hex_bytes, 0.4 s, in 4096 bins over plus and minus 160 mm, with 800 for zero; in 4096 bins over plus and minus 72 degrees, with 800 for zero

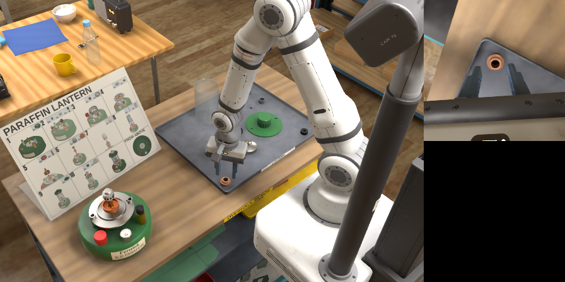R 43 1020 923, 0 100 -1, -96 1 29, 41. Base. Camera 1074, 0 69 72, 100 0 0

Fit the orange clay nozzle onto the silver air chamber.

8018058C8800800800A13800800800
